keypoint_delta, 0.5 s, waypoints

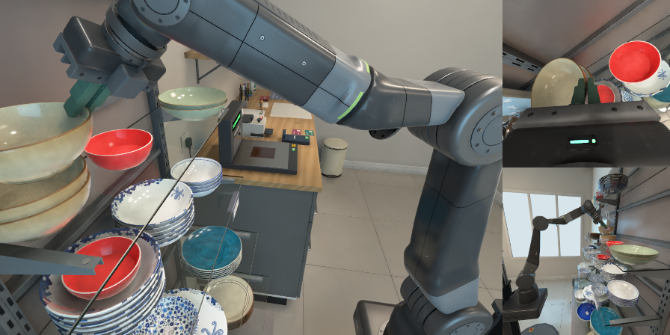R -235 123 372, -73 68 11, 45 35 82, 6. Camera 519, 1 50 87, 100 -2 0

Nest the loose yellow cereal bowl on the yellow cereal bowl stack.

R496500499501500503496497494
